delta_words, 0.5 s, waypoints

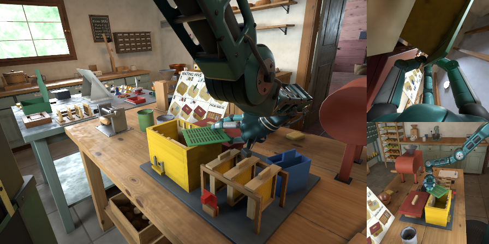R 97 267 627, -79 21 58, -17 -98 12, 5, tips 0 -12 154, 9 5 154, -9 5 154. Base. Camera 429, -2 36 93, 100 6 0

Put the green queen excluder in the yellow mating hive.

R open 2t500518490i478488485m522487484 B500500500
